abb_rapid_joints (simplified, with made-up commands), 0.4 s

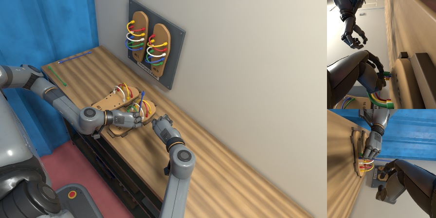R joints 19 72 -36 108 -29 30 34, 562 -138 137, 76 41 -50, -30 91 30, 8, tips 17 29 108, 25 64 109, 6 44 75, -13 40 67. L joints 30 45 -72 117 -39 -54 35, 525 2 48, 84 19 -50, -37 87 -31, 0, tips 18 -37 107, 24 -50 108, 6 -45 63, -14 -43 56. Torso joints 618. Base. Camera 166 -424 779, 51 42 -75, 75 -65 15
T_ROB_R: MoveAbsJ [18.7,71.6,-36.0,107.6,-28.7,29.9,34.3], v10, fine, tool0;
T_ROB_R: g_MoveTo 8.4;
T_ROB_R: Set_thumb [17.2,28.8,107.8];
T_ROB_R: Set_index [25.5,63.6,108.8];
T_ROB_R: Set_middle [5.6,43.7,75.0];
T_ROB_R: Set_ring [-13.1,40.2,66.8];
T_ROB_L: MoveAbsJ [30.1,44.6,-72.5,117.4,-39.3,-53.5,35.1], v10, fine, tool0;
T_ROB_L: g_MoveTo 0.0;
T_ROB_L: Set_thumb [18.4,-37.1,106.9];
T_ROB_L: Set_index [24.2,-50.4,108.1];
T_ROB_L: Set_middle [5.6,-45.0,63.5];
T_ROB_L: Set_ring [-13.5,-42.5,56.1];
Set_torso [618.4];
Set_base [0.0,0.0,0.0];

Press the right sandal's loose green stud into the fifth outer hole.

T_ROB_R: MoveAbsJ [18.9,71.5,-36.1,107.5,-28.7,29.9,34.4], v10, fine, tool0;
T_ROB_R: g_MoveTo 8.8;
T_ROB_R: Set_thumb [17.0,28.0,108.1];
T_ROB_R: Set_index [25.6,63.6,108.8];
T_ROB_R: Set_middle [5.6,43.7,74.9];
T_ROB_R: Set_ring [-13.1,40.2,66.9];
T_ROB_L: MoveAbsJ [29.3,46.1,-72.5,119.7,-36.8,-53.8,34.4], v30, fine, tool0;
T_ROB_L: g_MoveTo 0.2;
T_ROB_L: Set_thumb [22.4,-64.0,88.8];
T_ROB_L: Set_index [22.2,-26.3,87.0];
T_ROB_L: Set_middle [5.6,-45.1,63.5];
T_ROB_L: Set_ring [-13.4,-42.4,56.4];
